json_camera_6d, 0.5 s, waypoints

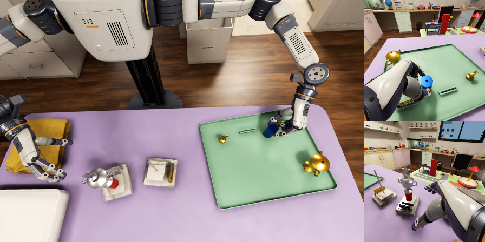R -367 117 568, 65 38 66, 18 76 -62, 96, tips 15 -12 123, 21 106 124, 4 106 125, -13 107 122, -28 104 102. L 346 30 677, -52 47 71, -18 -88 44, 17, tips 15 -23 124, 16 -67 125, 6 -44 67, -10 -41 59, -21 -40 54. Base. Camera 700, -6 -44 -89
{"right": {"position": [-0.367, 0.117, 0.568], "rotation": [0.736, -0.525, -0.428, 0.182, 0.762, -0.622], "gripper": 0.096, "thumb": [0.015, -0.012, 0.123], "index": [0.021, 0.106, 0.124], "middle": [0.004, 0.106, 0.125], "ring": [-0.013, 0.107, 0.122], "little": [-0.028, 0.104, 0.102]}, "left": {"position": [0.346, 0.030, 0.677], "rotation": [-0.833, -0.100, -0.543, -0.183, -0.878, 0.442], "gripper": 0.017, "thumb": [0.015, -0.023, 0.124], "index": [0.016, -0.067, 0.125], "middle": [0.006, -0.044, 0.067], "ring": [-0.010, -0.041, 0.059], "little": [-0.021, -0.040, 0.054]}, "base": [0.000, 0.000, 0.000]}

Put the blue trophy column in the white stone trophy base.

{"right": {"position": [-0.367, 0.117, 0.568], "rotation": [0.742, -0.524, -0.418, 0.182, 0.758, -0.627], "gripper": 0.096, "thumb": [0.015, -0.012, 0.123], "index": [0.021, 0.106, 0.124], "middle": [0.004, 0.106, 0.125], "ring": [-0.013, 0.107, 0.122], "little": [-0.028, 0.104, 0.102]}, "left": {"position": [0.269, 0.023, 0.606], "rotation": [-0.845, -0.167, -0.508, -0.091, -0.891, 0.445], "gripper": 0.003, "thumb": [0.016, -0.038, 0.121], "index": [0.017, -0.054, 0.122], "middle": [0.006, -0.045, 0.063], "ring": [-0.010, -0.042, 0.056], "little": [-0.021, -0.041, 0.051]}, "base": [0.000, 0.000, 0.000]}
